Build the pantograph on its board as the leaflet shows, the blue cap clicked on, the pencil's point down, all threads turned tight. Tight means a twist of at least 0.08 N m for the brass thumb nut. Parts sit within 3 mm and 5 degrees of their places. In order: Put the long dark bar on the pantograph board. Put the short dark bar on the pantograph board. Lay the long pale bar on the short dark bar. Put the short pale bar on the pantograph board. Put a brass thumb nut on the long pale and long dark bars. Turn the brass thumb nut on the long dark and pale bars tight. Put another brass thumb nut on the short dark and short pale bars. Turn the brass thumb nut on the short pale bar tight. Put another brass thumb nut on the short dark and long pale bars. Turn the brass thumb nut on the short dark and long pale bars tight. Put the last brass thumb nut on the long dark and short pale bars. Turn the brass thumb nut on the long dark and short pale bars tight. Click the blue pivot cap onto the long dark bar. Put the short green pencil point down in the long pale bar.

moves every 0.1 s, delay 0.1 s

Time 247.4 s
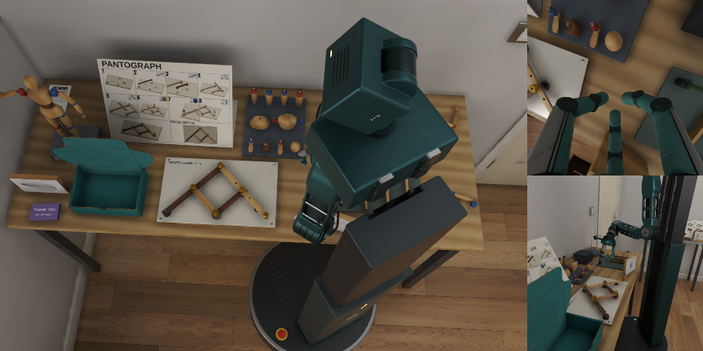C566 R545860419477596514593526474024t500479652i517510652m482510652e536808353

R569505502500518489500
R570506506498517491500
R566508513495515493500
R560510520492512495500
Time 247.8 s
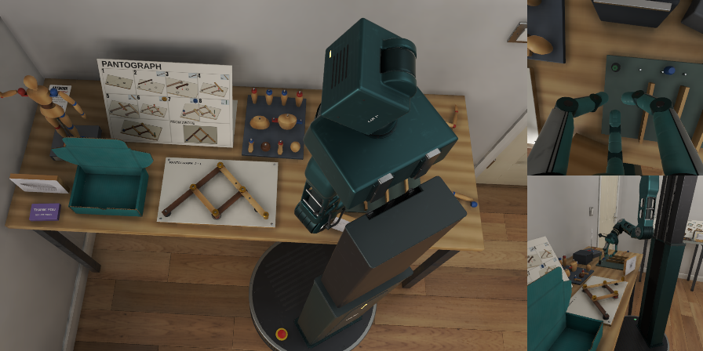C566 R573863421493598518587515452024t500479652i517510652m482510652e538809361

R550511525490509496500
R540511526490506497500
R529512523491504498500
R520513518494503498500
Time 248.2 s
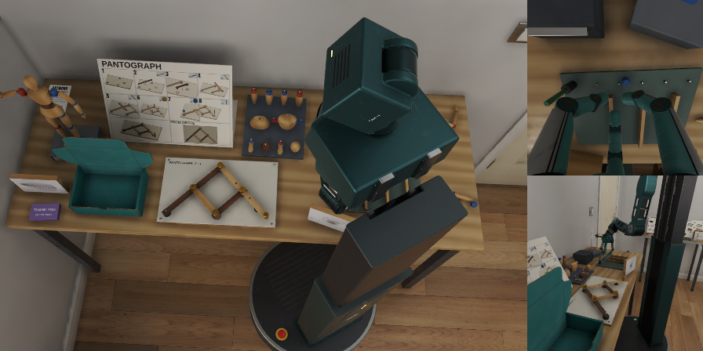C566 R592867430499600505581504442024t500479652i517510652m482510652e554808374

R510513510497501499500
R504512504
R501507501
hold
